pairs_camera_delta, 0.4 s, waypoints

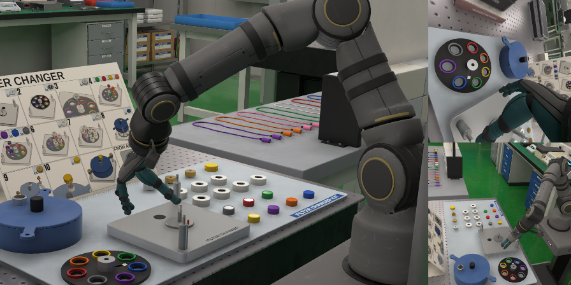R -109 106 1235, 41 79 45, -86 18 47, 81, tips 13 -10 103, 20 89 104, 5 90 105. Base. Camera 537, 4 -97 -26

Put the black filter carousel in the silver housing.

position x=-50 y=+10 z=-57 rotation rx=-7.8 ry=-8.8 rz=+13.9 middle middle_x=+0 middle_y=+0 middle_z=+0 | base forward=+0 left=+0 turn_left=+0.0
